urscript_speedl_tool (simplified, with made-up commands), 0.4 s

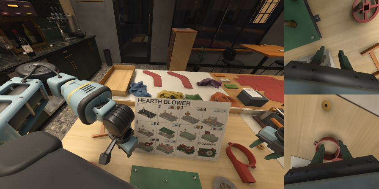R 539 479 158, 0 100 0, 48 0 -88, 44. L -75 446 153, -4 100 -5, -79 0 61, 44. Base. Camera 560, 0 65 76, 100 0 0

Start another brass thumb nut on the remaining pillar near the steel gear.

right: speedl(in_tool([0.213, 0.020, 0.052, 0.00, -0.02, -0.64]), a=5)
right: rq_move(153)
left: speedl(in_tool([-0.020, 0.172, 0.005, 0.05, 0.10, -0.68]), a=5)
left: rq_move(153)
set_base([0.000, 0.000, 0.000])
